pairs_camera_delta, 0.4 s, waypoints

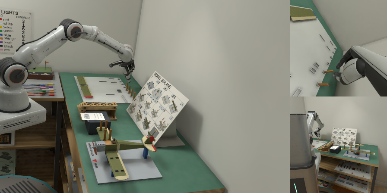R -120 -125 2089, 23 79 56, -31 -49 81, 4, tips 21 48 176, 22 86 178, 9 62 105, -14 57 94, -30 55 84. Base. Camera 793, 16 -91 -38

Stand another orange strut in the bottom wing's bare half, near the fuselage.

position x=-6 y=+32 z=+13 rotation rx=+0.3 ry=-0.1 rz=+0.4 grip=-1 thumb thumb_x=+1 thumb_y=-1 thumb_z=+0 index index_x=+0 index_y=+0 index_z=+0 middle middle_x=+0 middle_y=+0 middle_z=+0 ring ring_x=+0 ring_y=+0 ring_z=+0 little little_x=+0 little_y=+0 little_z=+0 | base forward=+0 left=+0 turn_left=+0.0
